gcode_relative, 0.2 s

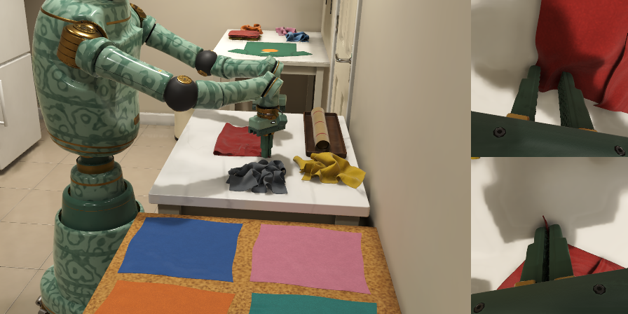R 590 -125 844, 1 0 -100, -71 -71 -1, 3. L 588 98 844, 0 1 -100, -100 5 0, 21. Base. Camera 630 -1650 1461, -8 92 -38, 100 9 2

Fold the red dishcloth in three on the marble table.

T1 G91 G1 X0.0 Y0.0 Z0.0 A0.0 B0.0 C0.0 S5.5
T2 G91 G1 X-2.1 Y-0.3 Z-0.4 A0.0 B-0.2 C0.0 S17.1
